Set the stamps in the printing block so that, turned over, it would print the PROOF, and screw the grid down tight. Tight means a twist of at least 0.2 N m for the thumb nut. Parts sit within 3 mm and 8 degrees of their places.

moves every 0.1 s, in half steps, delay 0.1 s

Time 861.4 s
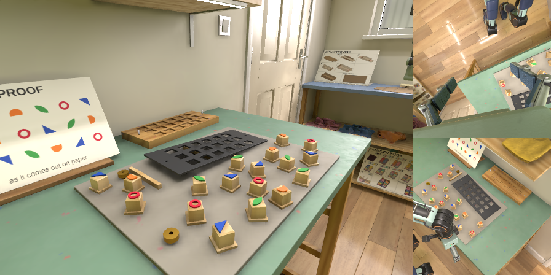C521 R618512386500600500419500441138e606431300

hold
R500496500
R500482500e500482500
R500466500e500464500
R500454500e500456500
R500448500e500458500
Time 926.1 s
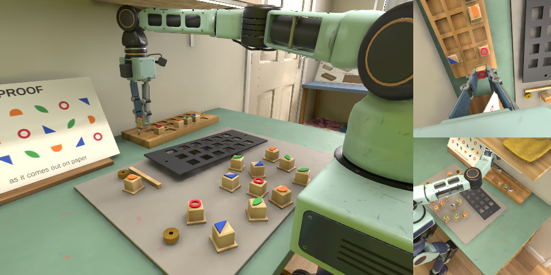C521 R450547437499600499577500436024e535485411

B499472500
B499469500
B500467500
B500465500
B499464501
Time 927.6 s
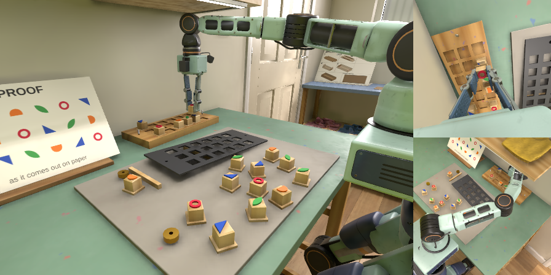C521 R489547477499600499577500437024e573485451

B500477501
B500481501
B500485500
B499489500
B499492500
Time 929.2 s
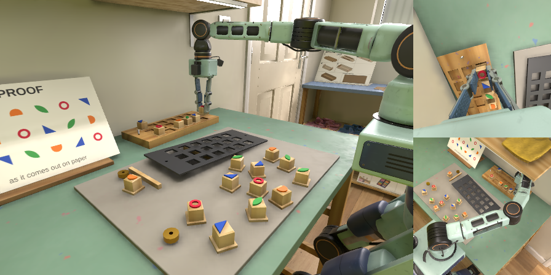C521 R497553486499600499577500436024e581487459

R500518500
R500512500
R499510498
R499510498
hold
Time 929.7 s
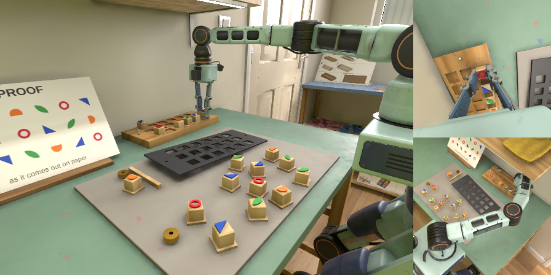C521 R497556486499600500577500436024e581488460

hold
R500504500
R500498500
hold
R499498498
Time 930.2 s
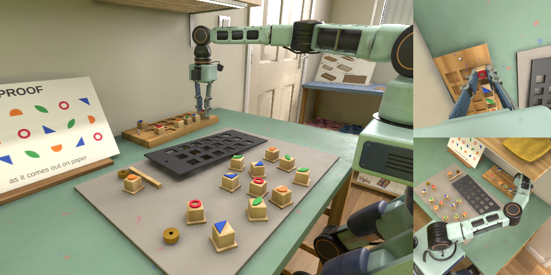C521 R497556486499600499577500436024e581488460

R499502498
R499506498e498510501
R500508500
R500508500
hold
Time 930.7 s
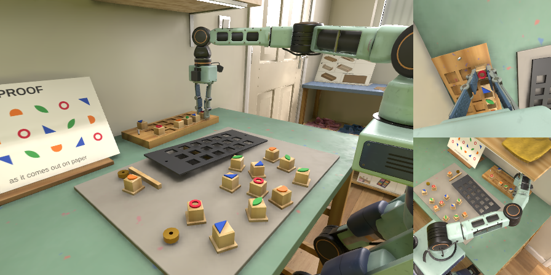C521 R497557485499600499577500436024e581489460

hold
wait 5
R498500501500500500510
R498500501500500500508
R500500500
hold
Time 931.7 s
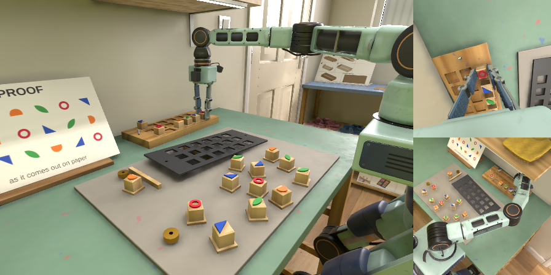C521 R496557486499600499577500436033e581489460

R500492500
R500480500
R499468498
R498466497
R489472483
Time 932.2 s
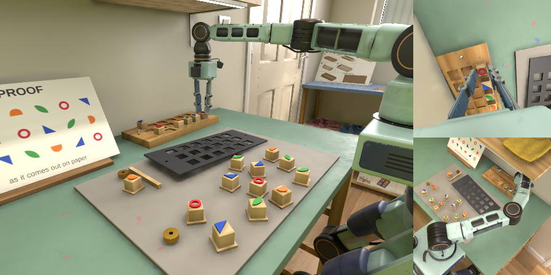C521 R496551485499600499577500436033e581486459

R474482462e480494492
R470494434500500500508e484500494
R475500409e493496497
R488500397e503492501
R498500390500502500500e504496502
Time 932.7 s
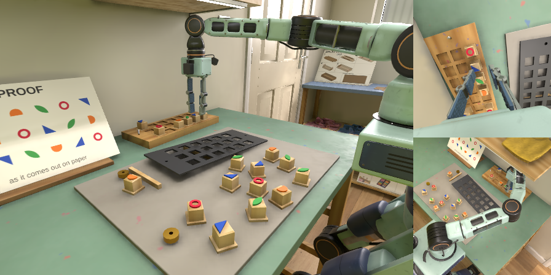C521 R490549466499600500577501436041e579484458

R508500391
R516500391
R519500393e504490499
R522500393e499496498
R525500394e496496498
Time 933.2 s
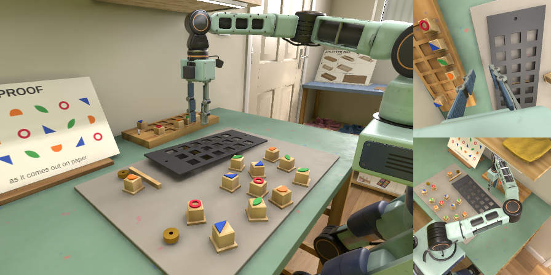C521 R494549436499600501576501435041e580482458

R527498393497502499500e489494495
R527500393e482492491
R527500393e478492488
R525500394e470492484
R525500394e466492482
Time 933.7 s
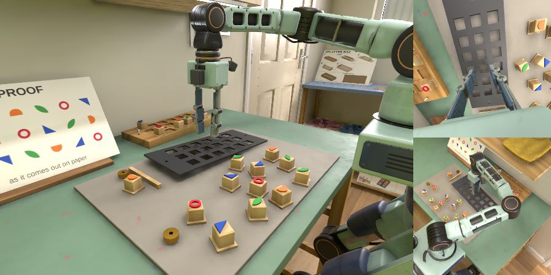C521 R501549407499600501576501435041e575479456

R527500393e461490478
R528500392499502498500e456488474
R527500393e449490467
R527504393e447494464
R523506405e449498464
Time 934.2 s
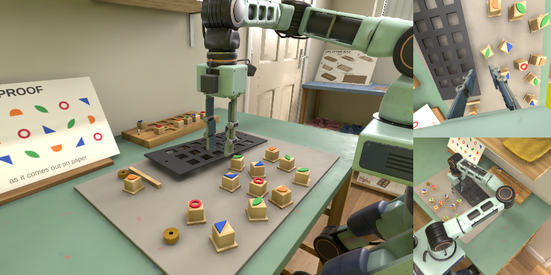C521 R509550377499600501575501434041e562476447

R520510422
R514512445
R507510471
R502506489
hold
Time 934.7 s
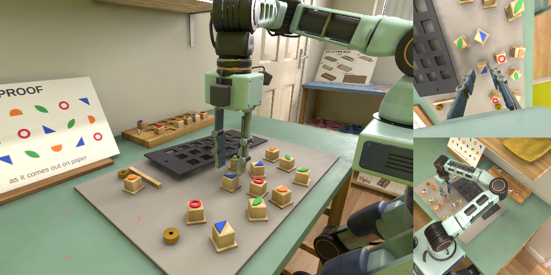C521 R512552364499600500575501434041e555475441

hold
hold
R500514500
R502530499
R502536499500498500500e495522503
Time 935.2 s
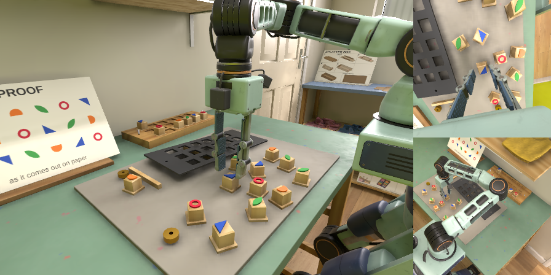C521 R512555364500600500575500434041e554477441

R500530500e496524505
R500520500e498516504
R500508500e501502502
hold
hold
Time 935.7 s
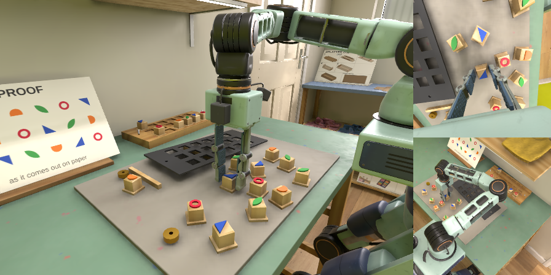C521 R512560364499600500576500435041e554480442

hold
R500500500500500500473
hold
hold
hold
hold
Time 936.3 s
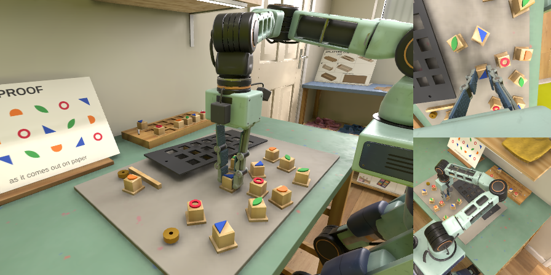C521 R512560364499600500576500435025e554480442

hold
R500492500
R500476500
R498462511
R493456526e522484514
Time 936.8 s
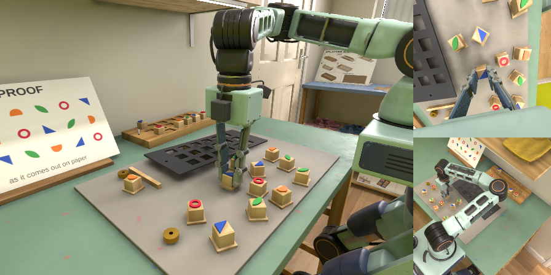C521 R512556365499600500576501435024e555477442

R487464552e536492529
R479480579e546502536
R474492597e550510539
R469498605e552510537
R467500604e543508529
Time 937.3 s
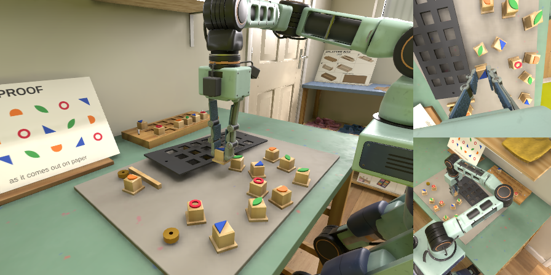C521 R507550384500600499576500435024e567478451

R461500606e535510523
R457500604501498502500e524510515
R453500602e513510508
R448500598e502510503
R444500596503500501500e491506497
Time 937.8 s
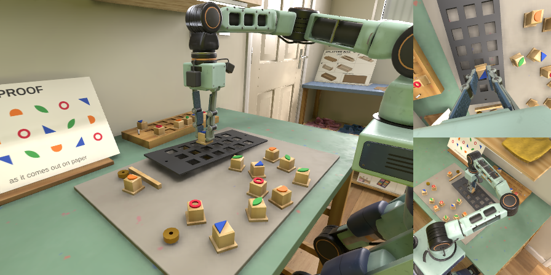C521 R495550412500600499576499435024e573481455

R438500595e483508492
R435500590501498502500e472512487
R433502586e463510481
R430504586e453510474
R433508576504500502500e450512469
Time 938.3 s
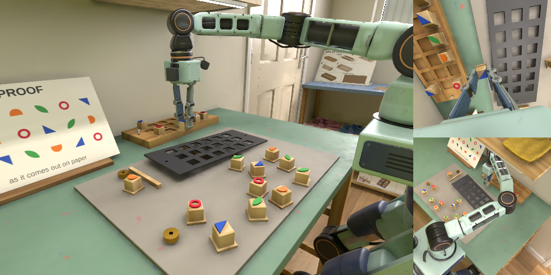C521 R479550438500600498577498436024e564484450

R442510561e452512468
R459512540e464512476
R476510521
R488506508
R497502502
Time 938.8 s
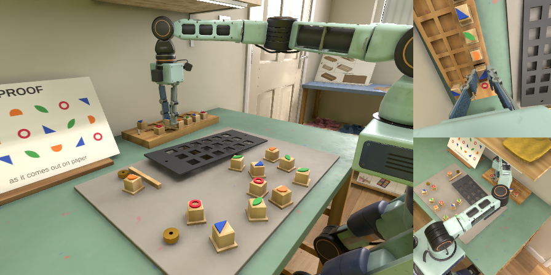C521 R468553450500600499577500436024e556487445

hold
R499500498
hold
R499504498
R500508500
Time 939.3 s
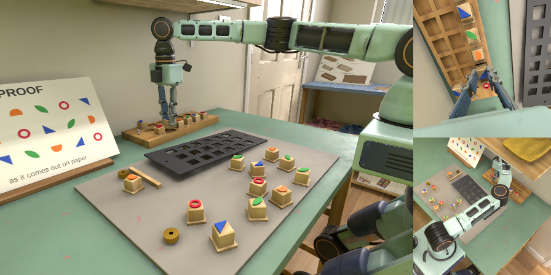C521 R467553450499600499577500436024e556487445

R500512500
R500514500
R499514498
R500514500
R500510500
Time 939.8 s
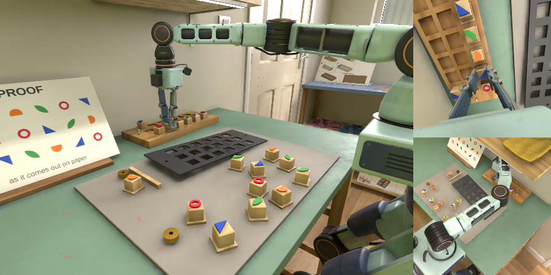C521 R467557450499600499577500436024e556489445

hold
R500502500
hold
hold
R500502500500500500510
R500502500500500500508
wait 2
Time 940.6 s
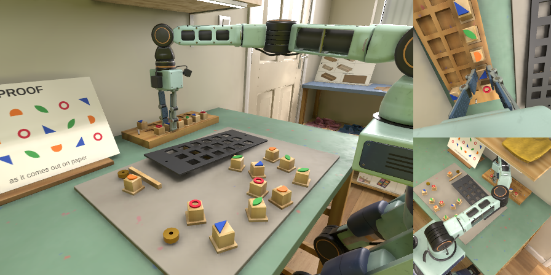C521 R467557450499600499577500436033e556489445

R500492500
R500476500
R499464498
R499460496
R498466479498498501500
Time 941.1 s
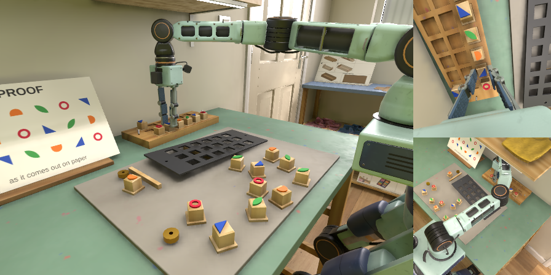C521 R467552450499600499577500436033e556485444

R497480456e499496498
R494490430497496502508e500504500
R491498407495496503500
R491498397495494503500
R492500392493494504500
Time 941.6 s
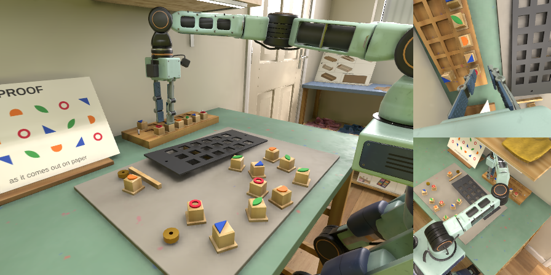C521 R466548433497600497579500438041e555484444

R492500392492494506500e486504490
R492498395491494504500e484510487
R491500390491494504500e479510483
R491500390493494504500e475504478
R492500395493494504500e473502475
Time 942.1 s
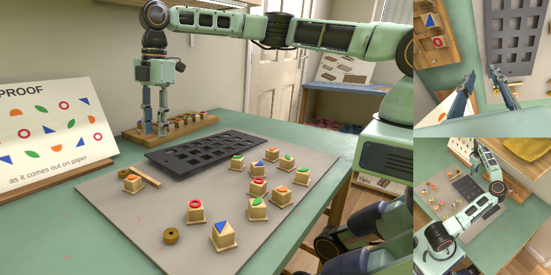C521 R463548403493599490582500443041e550485439

R492498395492492503500e470504470
R492500395494492502500e465504463
R492506395498494501500e464504457
R492510402498496501500e467504457
R494516420e469508461
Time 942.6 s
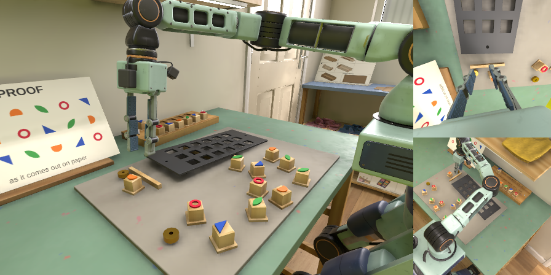C521 R461548374492599487586500448041e540485429

R495518446498498501500
R496516469
R498508487
hold
R500502500500500500500
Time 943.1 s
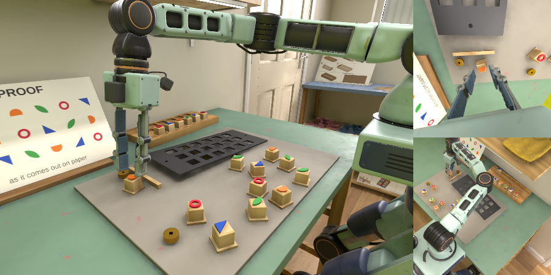C521 R460552363492599486586500449041e537487425

hold
hold
R499514503
R499528503500498500500
R501534502
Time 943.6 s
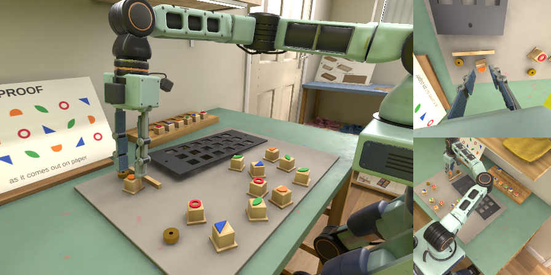C521 R460554363492599486586500449041e537488425

R500530500
R500518500
R500506500500500500473
hold
hold
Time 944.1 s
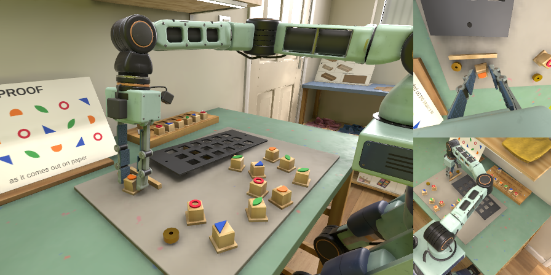C521 R460559363492599486587500450038e537490425

hold
hold
hold
R500498500
R500480500e500498500
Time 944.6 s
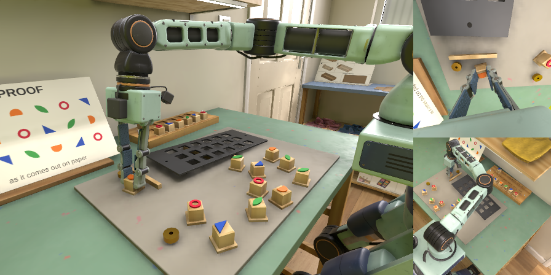C521 R460559363492599486587500450024e537490425

R502460503
R508448519500504500500
R516448535500510500500
R527464561499524498500e539480546
R534482586499536498500e550490560
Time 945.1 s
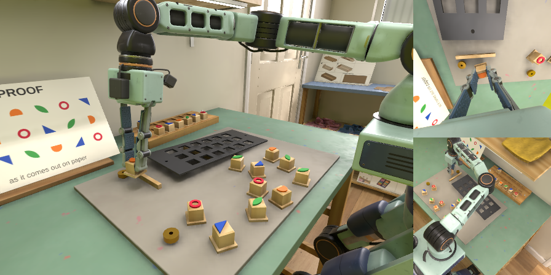C521 R462548369490599486584501445024e542484431

R532496601499544498500e561490565
R527498605500548500500e558490557
R519500608502550499500e554494548
R514502611501550497500e551492540
R509502610501550497500e547494534
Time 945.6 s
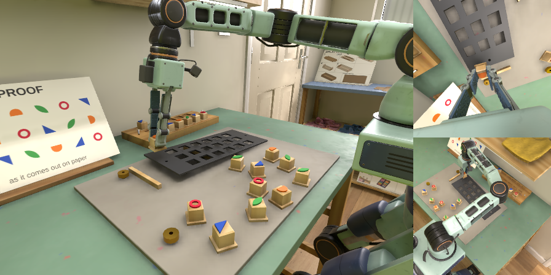C521 R470547397486599491552500415024e558482446

R503500609500548500500e537494526
R500500611500548500500e535496523
R496500612500550500500e526498517
R492500609502550499500e516496509
R491500608503550501500e512498507
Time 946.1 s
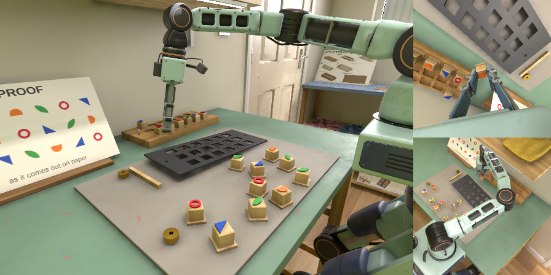C521 R470547427484599497508498400024e567481451

R491500608503548501500e504498502
R488500612503548501500e496500498
R487498610501550502500e489500495
R487500610501550502500e482502491
R488504607503548501500e476508485
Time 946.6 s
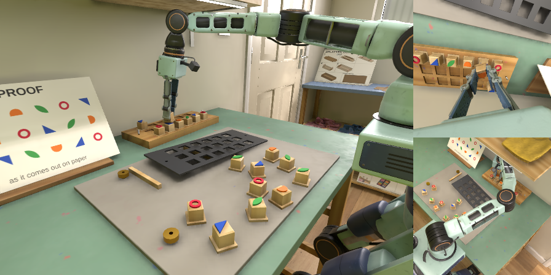C521 R467547457485599504462498408024e565482450

R489510602503544501500e466514482
R489518587503530501500e467520479
R491522569503518501500
R494522541
R496516519503502501500
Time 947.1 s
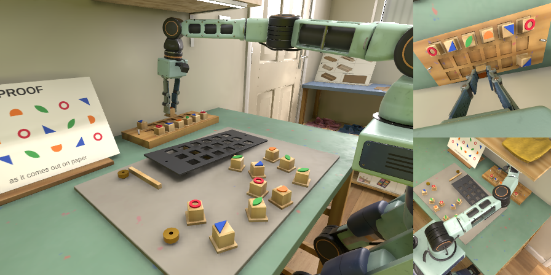C521 R465551481488599509436499423024e556487445

R497510507
hold
hold
hold
R500504500
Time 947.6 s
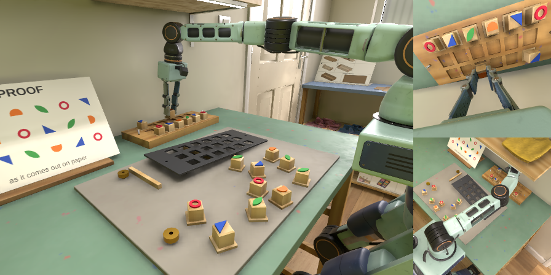C521 R464553482487599510436499423024e556487445

R500512500
R502516499
R502514499
R500512500
R498512501
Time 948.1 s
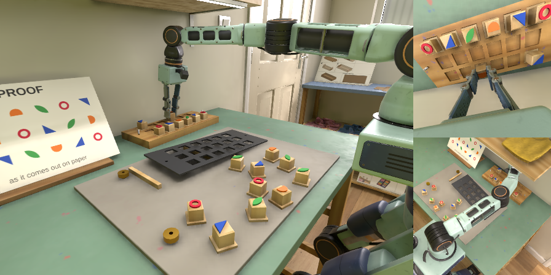C521 R465556482487599509436499423024e556489446

hold
hold
R500504500500500500510
R500504500500500500508
hold
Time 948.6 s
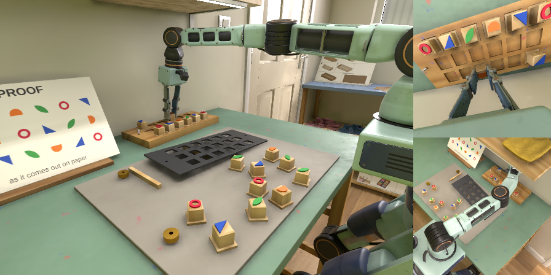C521 R465557482487599509436499423033e556489446

hold
R500496500
R500484500
R500470500
R500460500
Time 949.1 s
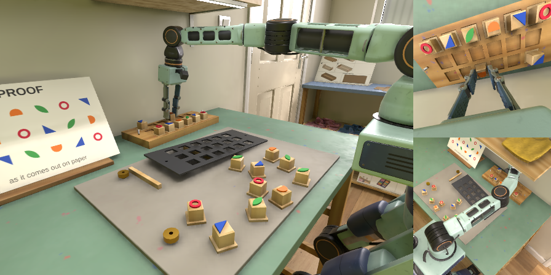C521 R465554482487599509436499423032e556487445

R499460498
R502474489
R505488475500498500508e519496514
R514494449500492500500
R522498422500486500500
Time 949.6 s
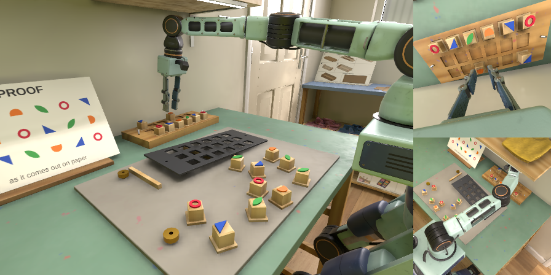C521 R466548476487599509438499421039e560484448

R527500404500482500500
R529502396497478499500e542484523
R527500397497478499500e530492516
R526500396497478499500e521490510
R526500396499478498500e513490505
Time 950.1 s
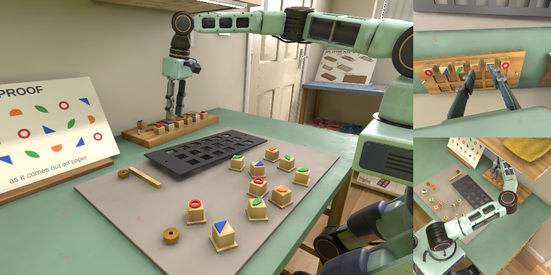C521 R473547449485599508454500411040e572479454

R528500394499478498500e507494503
R526500396496480498500
R528500394496480498500
R527500397499478498500e494492494
R528500394499478498500e487496492
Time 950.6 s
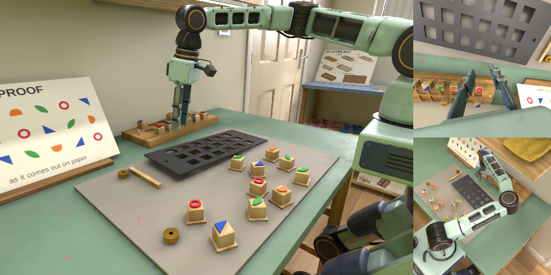C521 R481547420484599505473500404040e572476453

R527500393499478498500e481498489
R527500393497478499500
R526500396497478499500
R526500398499480498500e469494480
R528500394499478498500e460500474
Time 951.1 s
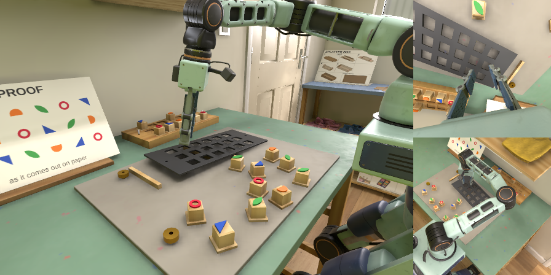C521 R488547392483599501493500400040e566474449

R528502394499478498500e459498472
R528500394497478499500e458494466
R527500397497480499500e455498463
R527500397500480500500e452498458
R526500398500478500500e450496451
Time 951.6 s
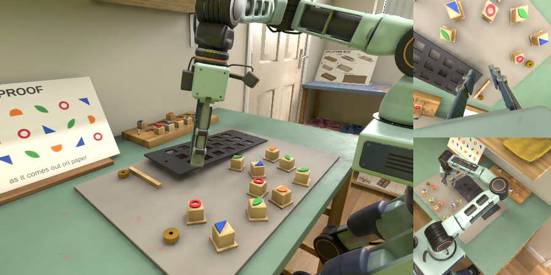C521 R496548363484599498513500401040e553472439

R527500397499478498500e451496449
R527500397499478498500e451496441
R527504397498480501500e451502439
R527508400498482501500e453508438
R522514415499486498500
